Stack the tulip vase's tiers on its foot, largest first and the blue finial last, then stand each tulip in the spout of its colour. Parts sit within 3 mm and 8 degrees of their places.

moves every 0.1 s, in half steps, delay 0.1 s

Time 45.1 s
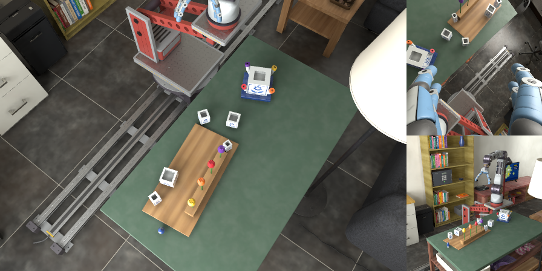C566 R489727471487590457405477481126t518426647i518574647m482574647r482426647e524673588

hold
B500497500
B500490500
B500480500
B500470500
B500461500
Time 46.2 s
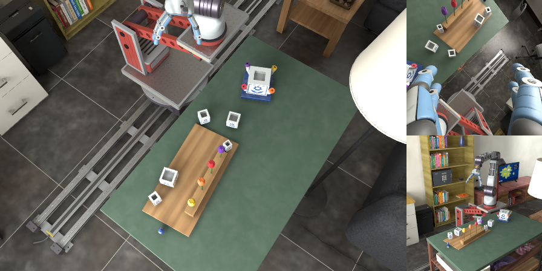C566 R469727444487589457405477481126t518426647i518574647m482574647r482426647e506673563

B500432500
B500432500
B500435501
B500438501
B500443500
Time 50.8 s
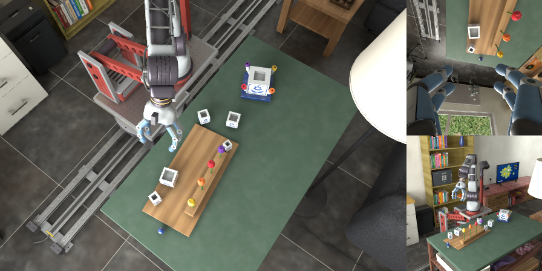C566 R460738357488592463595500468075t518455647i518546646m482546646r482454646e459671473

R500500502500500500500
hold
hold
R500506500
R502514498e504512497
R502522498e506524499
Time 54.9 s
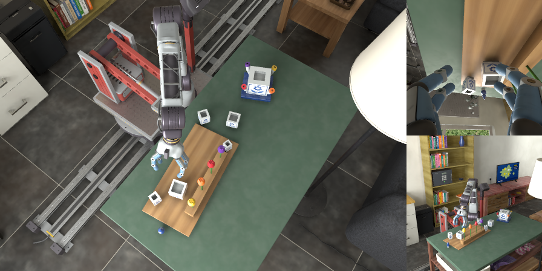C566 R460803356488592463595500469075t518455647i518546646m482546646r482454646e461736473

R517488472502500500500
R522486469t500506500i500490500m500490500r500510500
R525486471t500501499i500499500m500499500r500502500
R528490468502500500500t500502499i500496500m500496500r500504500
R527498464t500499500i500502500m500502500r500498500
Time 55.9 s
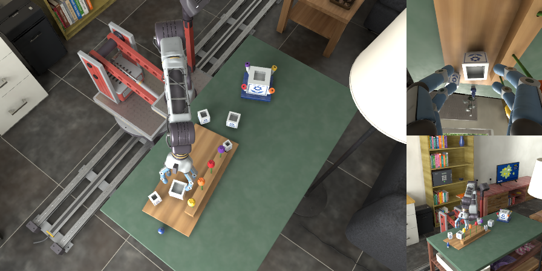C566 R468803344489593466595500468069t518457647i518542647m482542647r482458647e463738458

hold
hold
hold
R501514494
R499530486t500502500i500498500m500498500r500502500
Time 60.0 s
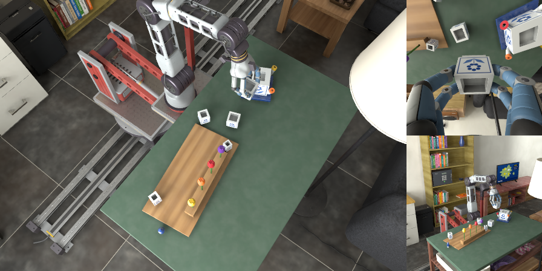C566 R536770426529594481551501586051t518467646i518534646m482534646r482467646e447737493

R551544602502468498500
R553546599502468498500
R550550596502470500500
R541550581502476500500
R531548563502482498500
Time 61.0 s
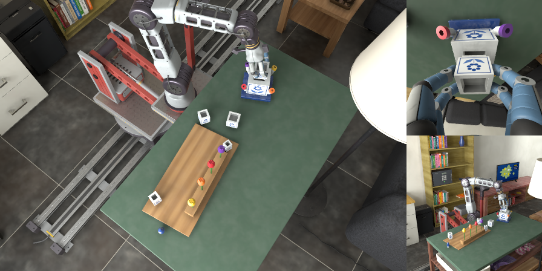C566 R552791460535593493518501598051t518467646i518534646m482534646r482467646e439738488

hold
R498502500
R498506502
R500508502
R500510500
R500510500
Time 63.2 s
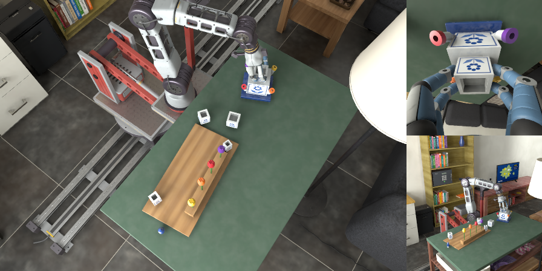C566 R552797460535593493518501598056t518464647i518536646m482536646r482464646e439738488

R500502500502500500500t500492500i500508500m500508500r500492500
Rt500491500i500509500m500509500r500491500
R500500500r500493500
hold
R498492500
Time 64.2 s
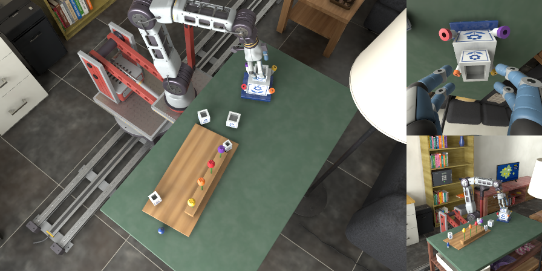C566 R550787459535593494518500598075t518454647i518545646m482545646r482455647e438738488

R441476430501504504500t500503500i500497500m500497500r500503500
R432498416499506504500t500504500i500493500m500493500r500506500
R431518410499506504500t500501500i500499500m500499500r500501500
R431534412501506504500t500502500i500497500m500497500r500503500
R435546413501508506500t500501500i500501500m500501500r500499500
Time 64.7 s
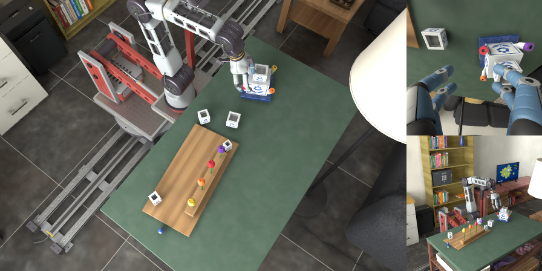C566 R532786437532594493523499597069t518457647i518542646m482542646r482458647e439739500

R437556413499508506500t500501500
R445560419499506506500
R460562433499506504500
R476560452
R491548473498502502500
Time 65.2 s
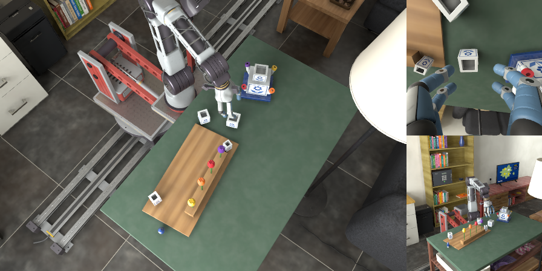C566 R519801418529595492528500596068t518458647i518542646m482542646r482457647e448738500

R502532487
R503516495
hold
hold
hold
R506514499
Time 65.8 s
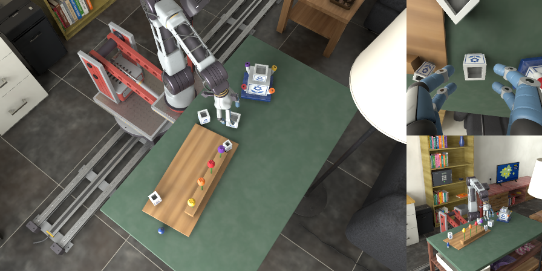C566 R520806416528596491529500596068t518458647i518542646m482542646r482457647e449737499

R510530498t500502500i500498500m500498500r500502500
R514542497t500505500i500495500m500495500r500505500
R513546495
R511540496t500505500i500495500m500495500r500505500
R508526498t500505500i500495500m500495500r500505500
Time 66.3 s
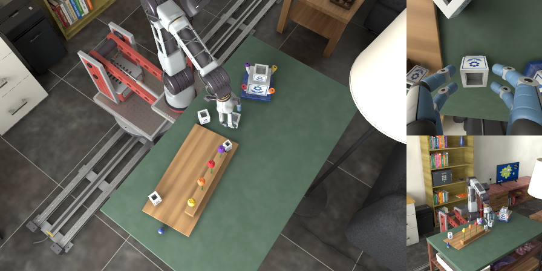C566 R522814415528596491529500596061t518462647i518539646m482538646r482461647e451737496

R504512499t500505500i500495500m500495500r500505500
R502504500t500505500i500495500m500495500r500505500
Rt500505500i500495500m500495500r500505500
Rt500505500i500495500m500495500r500505500
Rt500501500i500500501m500499500r500505500
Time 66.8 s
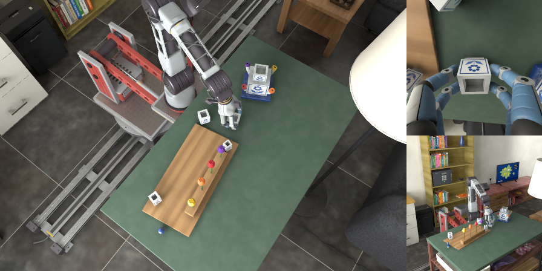C566 R523818415528596491529500596048t518469647i518532647m482532647r482468647e452737494

Rt500504499i500495499m500495499r500504499
R500498500t500510497i500485496m500485496r500514496
R500482502t500517495i500475492m500476493r500523493
R503462505t500518494i500473491m500474491r500525492
R514436520500498500500i500474492m500474492
R528418537500496500500
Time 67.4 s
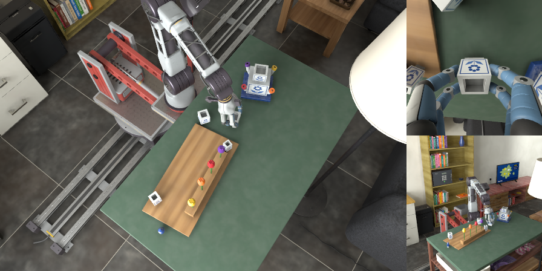C566 R524814416528596491529500596044t518471646i518530646m482530646r482470646e451737495

R539410553500494500500
R544410565500494500500
R547410570502494500500
R547412572502494500500
R550416574500494500500
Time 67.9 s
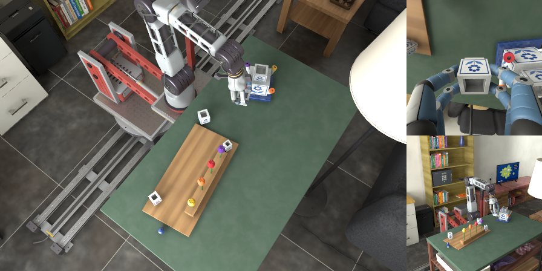C566 R533790430528596492524501597044t518471646i518530646m482530646r482470646e445738496

R550424578500494500500
R556442585502494498500
R557464588502494498500
R548498576502494500500
R535526554
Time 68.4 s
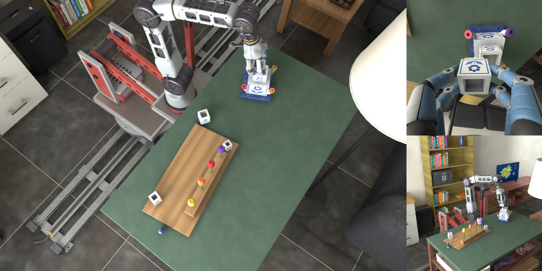C566 R547773453528596493519501598044t518471646i518530646m482530646r482470646e445737488

R520536529
R508532509
R502520502
R500506500
hold
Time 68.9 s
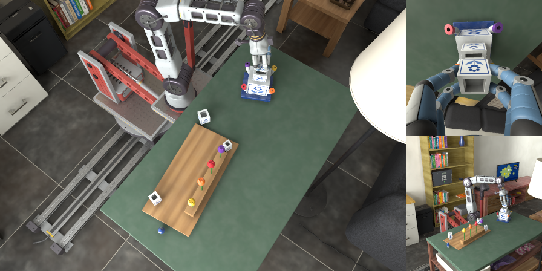C566 R552780460528596495518500598044t518471646i518530646m482530646r482470646e445737486

hold
R498502498500498500500
R498506498
R500510498498498500500
R500510500
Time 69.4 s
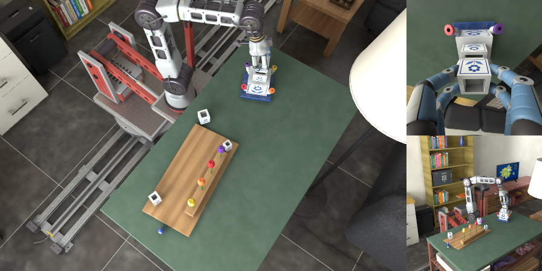C566 R552781460528596495517500599044t518471646i518530646m482530646r482470646e445737486

R498510500500498500500
R498510500
R500512500
R500510500
R500510500
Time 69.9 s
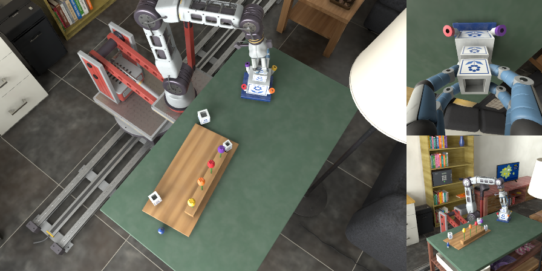C566 R552784460528596495516501599044t518471646i518530646m482530646r482470646e444737486

R500510500
R500508500
hold
R500500500
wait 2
R500500500t500509498i500487497m500487497r500513497
R500500500500502500500t500501500i500499500m500499500r500501500
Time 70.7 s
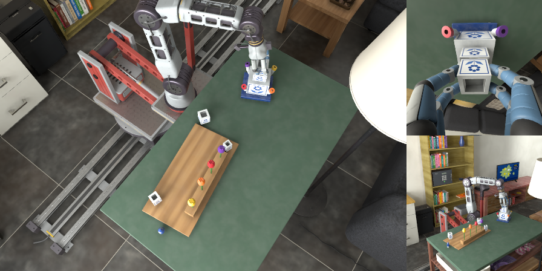C566 R552786460528596495516501599044t518471646i518530646m482530646r482470646e444737487

Rt500499500i500501500m500501500r500499500
hold
Rt500499500i500501500m500501500r500499500
hold
Rt500495500i500504500m500504500r500495500
Rt500491500i500508500m500508500r500492500
Rt500490500i500509500m500509500r500491500
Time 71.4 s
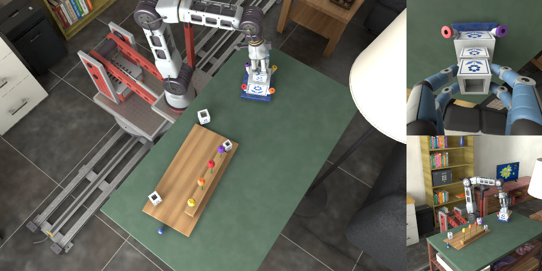C566 R552786460528596495516501599053t518466647i518534646m482534646r482466646e444737487

Rt500494500i500506500
hold
R500496500
R498480500r500499500
R496460501
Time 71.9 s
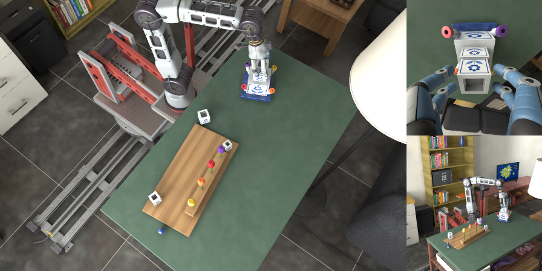C566 R552785460528596495516501599067t518458647i518541646m482542646r482459646e444737487

R491446498500504500500
R480440492500510500500
R450454475500522498500
R418474459499532496500t500502500i500498500m500498500r500502500
R400500451499540496500i500497500m500497500r500503500
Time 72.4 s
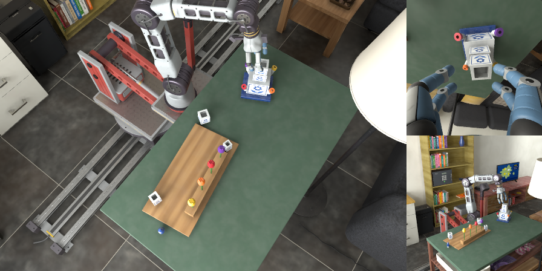C566 R544772456529595491528501596067t518458647i518541646m482542646r482458646e441737488

R396522448497546496500t500508499i500488499m500488499r500512499
R397540447497550496500t500502500i500498500m500498500r500502500
R399550447497552496500
R402556449495554497500m500504501
R404560448496554499500
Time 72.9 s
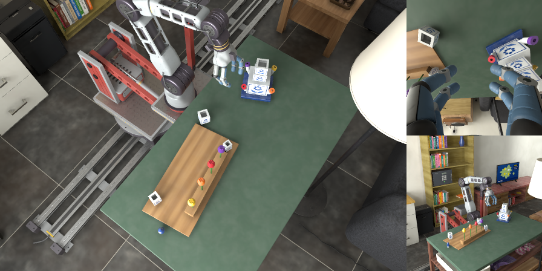C566 R516781441526594478567499574059t518462646i518537646m482537646r482463646e425744504

R406564450496550499500
R410568451496546499500
R423570454496540499500
R443568459496534501500
R467556468496524501500
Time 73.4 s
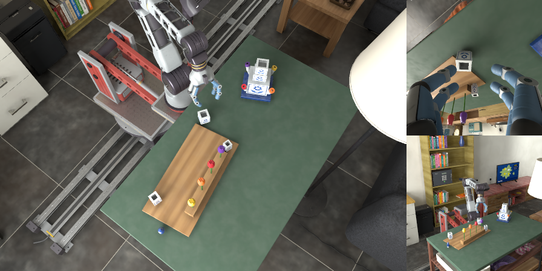C566 R493799428516593466592499540060t518462647i518538646m482539647r482462646e428750525

R485542478498514500500
R496522489
hold
hold
hold
R503516493
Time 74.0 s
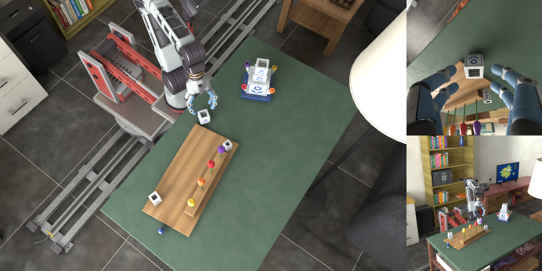C566 R490806424513592463595500532060t518462647i518538646m482539647r482462646e433749527

R503532487498498500500t500502500i500498500m500498500r500502500
R504542481t500505500i500495500m500495500r500505500
R504544481500498500500
R505538485t500505500i500495500m500495500r500505500
R504526489t500505500i500495500m500495500r500505500
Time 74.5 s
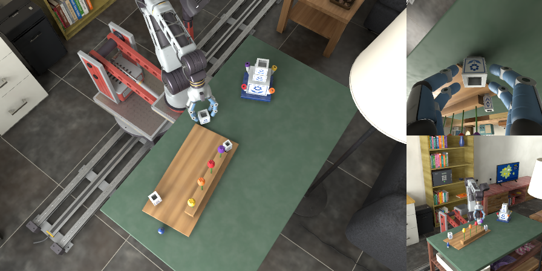C566 R491816420513592463594500533052t518466647i518534646m482535647r482466646e436747524

Rt500505500i500495500m500495500r500505500
Rt500505500i500495500m500495500r500505500
R500500500t500505500i500495500m500495500r500505500
Rt500505500i500495500m500495500r500505500
Rt500500499i500501500m500499500r500505500
Rt500506498i500491498m500490497r500508498
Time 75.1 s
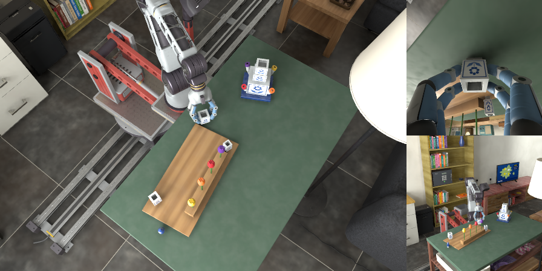C566 R492818419513592463594500533040t518473646i518529647m482528647r482473647e437746522

R500498500t500513496i500481494m500481494r500517494
R502480502500498500500t500518494i500473491m500473490r500525491
R509458506500494500500m500474491
R528432517500484502500i500475491
R549412529500474502500
R565406538500466500500
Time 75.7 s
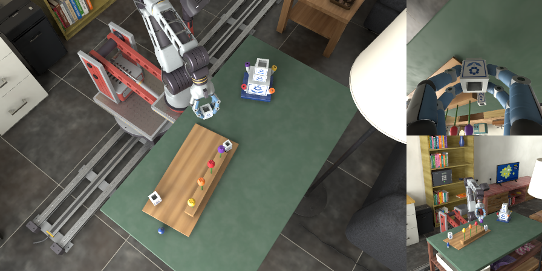C566 R496807422515592464591501541036t518474646i518526646m482526646r482474646e435747522

R574406544502462500500
R579408547502458500500
R580412551500454500500
R581414557500452498500
R582418561502452498500
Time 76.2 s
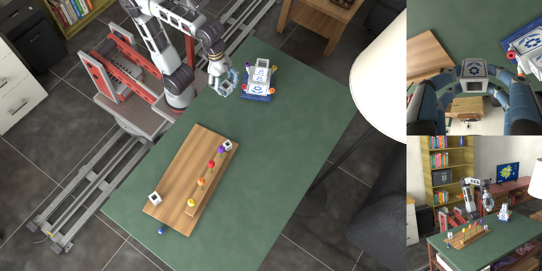C566 R516782435527592472569501572036t518474646i518527646m482526646r482474646e427745510

R583422565502452500500
R585430566502452500500
R593444567502456498500
R598460562502460498500
R590490551502466498500
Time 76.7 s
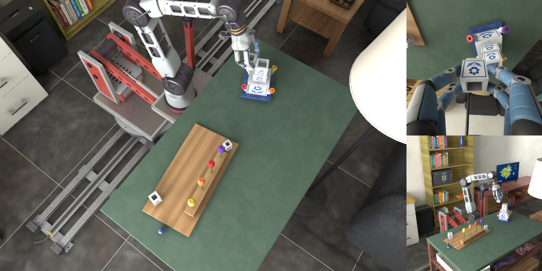C566 R540763453536592487534501594036t518474646i518526646m482526646r482474646e433740493

R571518537500474498500
R540534518500484498500
R513536505502492500500
R500522502
hold
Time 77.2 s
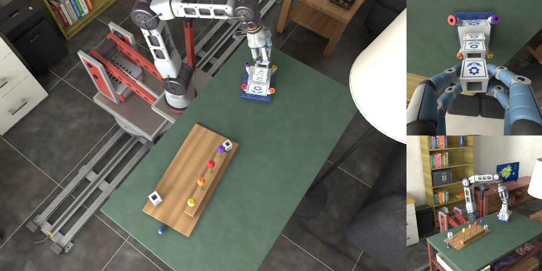C566 R552769460538592493517500599036t518474646i518526646m482526646r482474646e441737487

hold
hold
R500502500
R500506500498500500500
R500508498
R500510500
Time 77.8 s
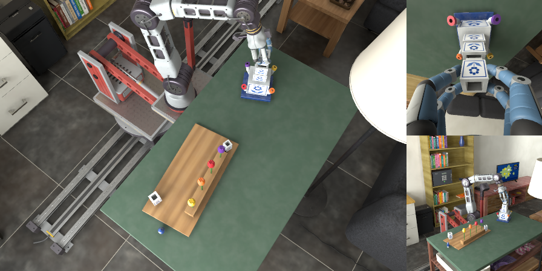C566 R552770460538592493517501599036t518474646i518526646m482526646r482474646e441738488

R500510500500500502500
R500510500
R500510500
R500510500
R500510500
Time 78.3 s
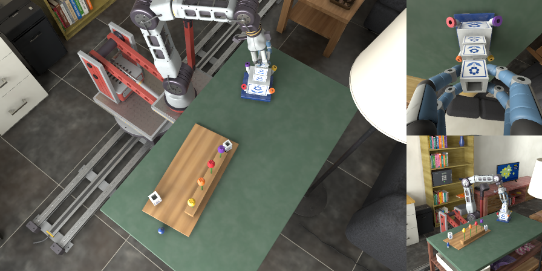C566 R552773460537592493517501599036t518474646i518526646m482526646r482474646e441738488

R500510500
R500508500
hold
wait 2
R500500502t500509498i500487497m500487497r500513497
Rt500499500i500499500m500499500r500501500
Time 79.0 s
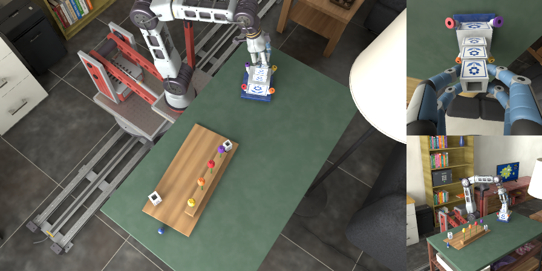C566 R552775460537592493517501599036t518474646i518526646m482526646r482474646e440738488

R500500500i500501500m500501500r500499500
hold
Rt500500499i500501500m500501500r500500499
Rt500499500r500499500
Rt500495500i500504500m500504500r500495500
Rt500491500i500508500m500508500r500491500
Rt500491500i500509500m500509500r500490500
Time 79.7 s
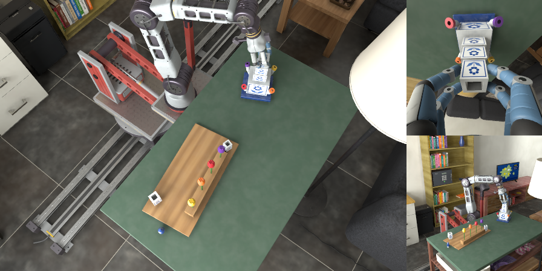C566 R552775460537592493517501599043t518471646i518529647m482529647r482471646e440738488

Rr500493500
hold
R498498500r500499500
R488484502
R476468503500502500500
